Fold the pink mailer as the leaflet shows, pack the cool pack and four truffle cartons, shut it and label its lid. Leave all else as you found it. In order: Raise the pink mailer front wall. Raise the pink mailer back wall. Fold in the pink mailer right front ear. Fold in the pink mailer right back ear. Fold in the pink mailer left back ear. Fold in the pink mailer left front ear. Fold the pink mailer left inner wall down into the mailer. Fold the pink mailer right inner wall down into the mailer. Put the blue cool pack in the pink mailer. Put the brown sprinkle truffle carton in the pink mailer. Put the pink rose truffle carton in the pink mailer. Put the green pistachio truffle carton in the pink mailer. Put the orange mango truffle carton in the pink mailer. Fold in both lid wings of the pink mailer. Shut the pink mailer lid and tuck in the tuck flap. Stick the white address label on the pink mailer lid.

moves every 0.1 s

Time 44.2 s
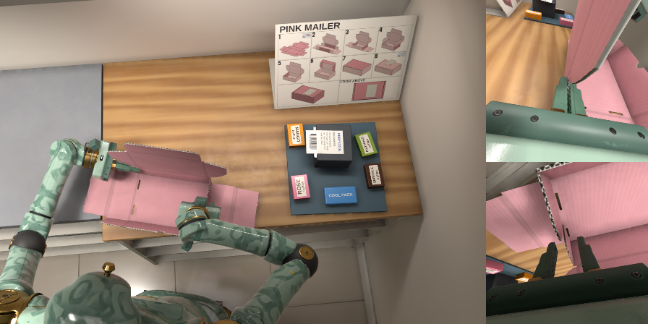C572 R474847330507587549401500514033e538810284 L423850358594530486486499401002e354831295

R499529499517500497492
R499526498513500499500
R500522499509500499495
R501516502
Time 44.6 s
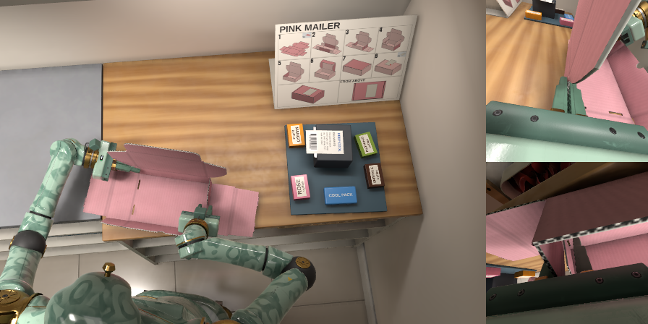C572 R473857330509578562401500514021e538818277 L423850358595530486486500401002e354831295

R502510505502500500497
R502506508
R503506510500500500497
R503506512
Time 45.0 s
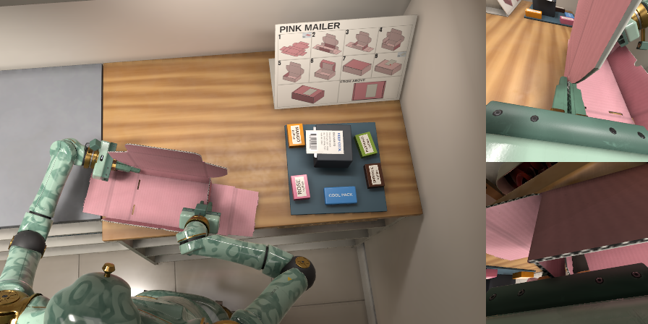C572 R474858334509577563401501514015e538818278 L423850358594531487486500401002e353831295

R502505511501500500497
R502505508e501496502
R501504505501500501488
hold
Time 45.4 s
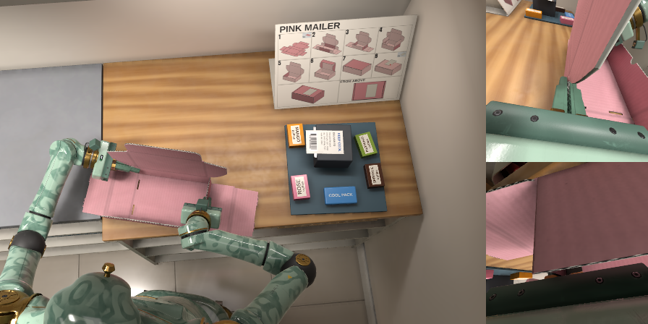C572 R475859337509578563401500514002e538816279 L423850358594531487486499401002e353831295

hold
hold
L502498500501500498522
hold
hold
